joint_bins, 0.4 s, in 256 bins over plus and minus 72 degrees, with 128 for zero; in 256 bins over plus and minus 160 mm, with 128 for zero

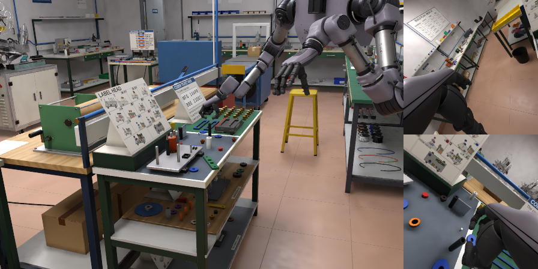R joints -43 47 97 -10 -41 94, 250 -576 896, 3 -2 -100, 64 -76 3, 13, tips 15 26 108, 23 66 110, 5 43 74, -11 40 66, -27 38 60. L joints 14 27 138 -160 104 -171, 438 230 1196, 13 16 -98, -99 11 -12, 96, tips 15 12 123, 26 -105 124, 5 -106 125, -16 -106 122, -40 -102 103. Torso joints 627. Base. Camera 1271 1083 1424, -48 -82 -30, -86 51 -2

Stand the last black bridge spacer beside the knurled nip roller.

128 127 127 126 128 128 36 128 128 128 128 128 128 128 128 128 128 128 128 128 128 128 128 128 128 128 128 128 255 128 128 128 128 128 128 128 128 128 128 128 128 128 128 128 128 128 128 128
